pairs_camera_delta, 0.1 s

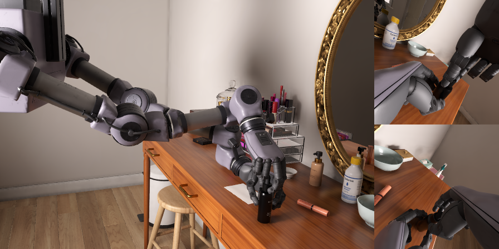R 206 152 867, -3 97 24, 42 23 -87, 29, tips 15 25 124, 22 68 125, 5 69 124, -12 41 59, -27 39 53. L 203 200 884, -14 61 -78, -99 -7 13, 28, tips 15 -25 124, 22 -68 125, 5 -67 125, -12 -43 56, -28 -40 51. Base. Camera 447, 4 -97 -24

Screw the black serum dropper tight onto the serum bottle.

R: position x=-1 y=+0 z=+0 rotation rx=+1.0 ry=-25.4 rz=-6.2 grip=+2 thumb thumb_x=+0 thumb_y=-1 thumb_z=+0 index index_x=+0 index_y=+1 index_z=+0 middle middle_x=+0 middle_y=+0 middle_z=+1 ring ring_x=+0 ring_y=-1 ring_z=+5 little little_x=+1 little_y=-2 little_z=+6 | L: position x=+0 y=+0 z=+0 rotation rx=+0.0 ry=+0.0 rz=+0.0 grip=-15 thumb thumb_x=+3 thumb_y=-23 thumb_z=-7 index index_x=-1 index_y=+12 index_z=-3 middle middle_x=+0 middle_y=+10 middle_z=-4 ring ring_x=+0 ring_y=+0 ring_z=+0 little little_x=+0 little_y=+0 little_z=+0 | base forward=+0 left=+0 turn_left=+0.0
